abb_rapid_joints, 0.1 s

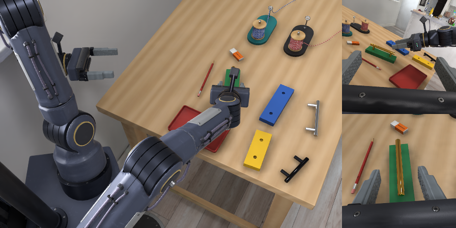R joints -42 74 -5 58 60 24 94, 539 357 94, 22 81 -54, 96 -27 0, 55. L joints 52 -4 -65 137 63 103 33, 183 399 225, 100 -6 -7, -4 -97 22, 110. Torso joints 486. Camera 367 -342 977, -3 57 -82, 99 -9 -9
T_ROB_R: MoveAbsJ [-42.3,73.9,-4.9,57.6,59.9,24.1,94.4], vmax, fine, tool0;
T_ROB_R: g_MoveTo 55.4;
T_ROB_L: MoveAbsJ [51.5,-4.1,-65.4,137.5,62.8,103.5,33.5], vmax, fine, tool0;
T_ROB_L: g_MoveTo 110.0;
Set_torso [485.8];

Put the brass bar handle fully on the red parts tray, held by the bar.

T_ROB_R: MoveAbsJ [-42.5,75.1,-5.3,56.0,59.7,24.4,95.1], vmax, fine, tool0;
